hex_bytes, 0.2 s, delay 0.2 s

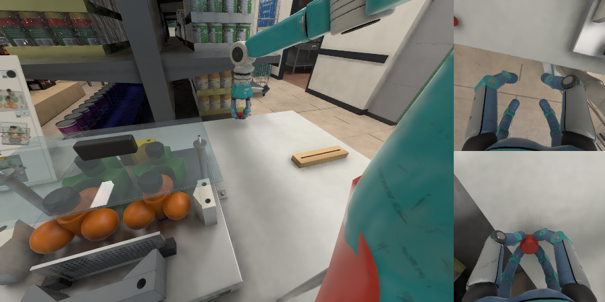R 55 266 581, 0 100 0, -80 0 -60, 22, tips 0 -18 122, 18 0 122, 0 18 123, -18 0 122. L -407 109 -144, 0 100 1, 29 -1 96, 54, tips 0 33 123, 33 0 123, 0 -34 123, -33 0 123. Base. Head -45 38. Camera 1125, 0 62 79, 100 0 0

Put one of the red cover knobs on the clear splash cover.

8DF9107488028025E3F00800800800800800800800800800800800800800800800800800800927800800800800800800800800800800800800800800800800800
